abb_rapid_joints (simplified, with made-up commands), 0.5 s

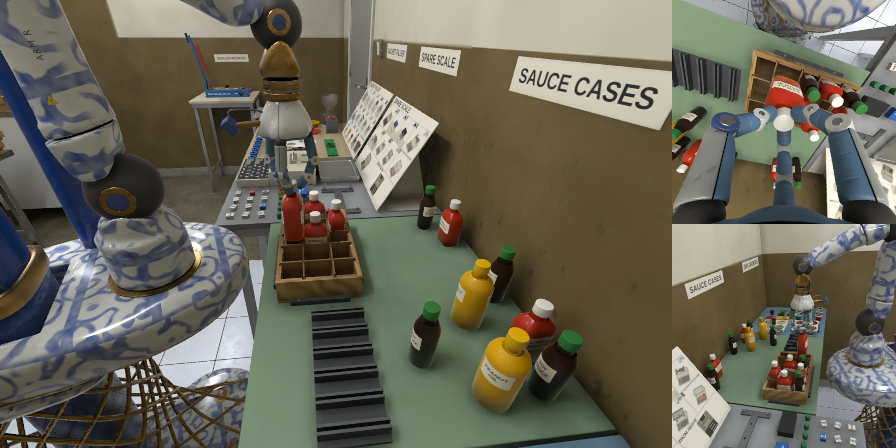R joints 6 -13 -4 128 -1 64 -68, 325 -47 227, 1 0 -100, 52 86 0, 18, tips 0 -17 146, 14 9 146, -15 8 146. Torso joints 529. Base. Camera 180 -561 465, 36 77 -53, 91 -42 0
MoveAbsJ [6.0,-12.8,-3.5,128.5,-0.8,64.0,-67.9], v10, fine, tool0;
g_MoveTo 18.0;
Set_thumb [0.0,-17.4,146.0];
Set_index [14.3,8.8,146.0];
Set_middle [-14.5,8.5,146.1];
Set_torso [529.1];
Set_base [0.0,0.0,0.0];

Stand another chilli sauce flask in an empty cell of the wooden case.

MoveAbsJ [5.7,-13.9,-3.3,130.3,-0.4,63.5,-68.0], v30, fine, tool0;
g_MoveTo 3.0;
Set_thumb [0.0,-5.5,140.2];
Set_index [-0.7,0.8,137.0];
Set_middle [1.5,0.5,137.1];
Set_base [-0.2,0.1,0.0];
